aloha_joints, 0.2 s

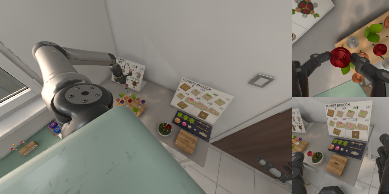R joints -10 49 26 131 -67 4 169, 474 -235 442, 55 71 -44, 68 -69 -24, 126, tips 0 -75 145, 23 74 147, 0 74 147, -23 74 147. L joints 70 97 -99 93 -46 -3 154, 377 656 220, 25 8 -97, -35 -92 -16, 30, tips 0 25 144, 23 -90 140, 0 -23 146, -23 -81 144. Torso joints 923. Base. Head 49 52. Camera 101 58 862, 40 46 -79, 76 -65 0
[1.217, 1.698, -1.728, 1.628, -0.802, -0.045, 2.689, 0.24, 0.000, 0.025, 0.144, 0.023, -0.090, 0.140, 0.000, -0.023, 0.146, -0.023, -0.081, 0.144, -0.176, 0.857, 0.453, 2.289, -1.168, 0.074, 2.945, 1.00, 0.000, -0.075, 0.145, 0.023, 0.074, 0.147, 0.000, 0.074, 0.147, -0.023, 0.074, 0.147, 0.923, 0.000, 0.000, 0.000, 0.857, 0.908]

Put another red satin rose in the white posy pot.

[1.305, 1.674, -1.672, 1.726, -0.979, -0.096, 2.696, 0.12, 0.000, 0.015, 0.142, 0.023, -0.088, 0.141, 0.000, -0.008, 0.141, -0.023, -0.079, 0.145, -0.178, 0.854, 0.449, 2.285, -1.166, 0.071, 2.937, 1.00, 0.000, -0.075, 0.145, 0.023, 0.074, 0.147, 0.000, 0.074, 0.147, -0.023, 0.074, 0.147, 0.925, 0.000, 0.000, 0.000, 0.855, 0.906]
